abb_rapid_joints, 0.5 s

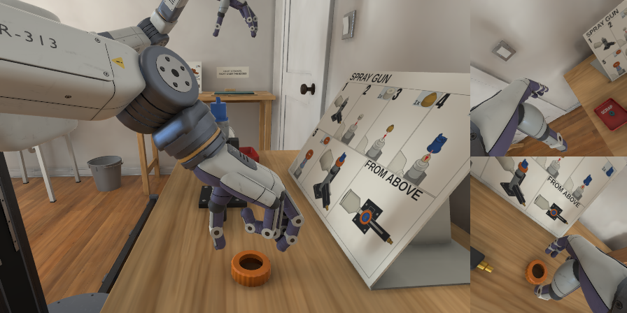R joints 101 68 -114 118 54 -55 64, 535 -291 57, 0 0 -100, 100 1 0, 67, tips 15 6 124, 24 88 126, 7 87 126, -10 40 66, -21 39 59. L joints 115 60 -75 98 85 -95 37, 537 321 378, 0 0 -100, -100 0 0, 96, tips 15 12 123, 21 -106 124, 4 -106 125, -13 -107 122, -28 -104 102. Torso joints 588. Camera 505 -605 276, 3 95 -31, 100 -3 -1
T_ROB_R: MoveAbsJ [101.2,67.7,-113.7,118.2,53.6,-55.2,64.2], vmax, fine, tool0;
T_ROB_R: g_MoveTo 66.7;
T_ROB_R: Set_thumb [14.6,5.9,124.4];
T_ROB_R: Set_index [24.2,87.6,125.8];
T_ROB_R: Set_middle [6.7,87.5,125.5];
T_ROB_R: Set_ring [-9.8,40.4,65.8];
T_ROB_R: Set_little [-21.4,38.9,59.4];
T_ROB_L: MoveAbsJ [114.8,60.4,-74.9,98.2,84.7,-95.3,36.8], vmax, fine, tool0;
T_ROB_L: g_MoveTo 96.0;
T_ROB_L: Set_thumb [15.1,12.0,123.1];
T_ROB_L: Set_index [21.1,-105.6,124.2];
T_ROB_L: Set_middle [4.0,-106.2,125.3];
T_ROB_L: Set_ring [-12.5,-106.9,121.5];
T_ROB_L: Set_little [-28.1,-104.4,102.2];
Set_torso [587.5];

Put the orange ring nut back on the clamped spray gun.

T_ROB_R: MoveAbsJ [96.1,66.4,-114.3,116.8,47.8,-52.4,68.0], vmax, fine, tool0;
T_ROB_R: g_MoveTo 67.2;
T_ROB_R: Set_thumb [14.6,6.0,124.4];
T_ROB_R: Set_index [24.0,88.1,125.5];
T_ROB_R: Set_middle [6.7,88.0,125.5];
T_ROB_R: Set_ring [-9.8,40.5,65.6];
T_ROB_R: Set_little [-20.8,38.9,58.9];
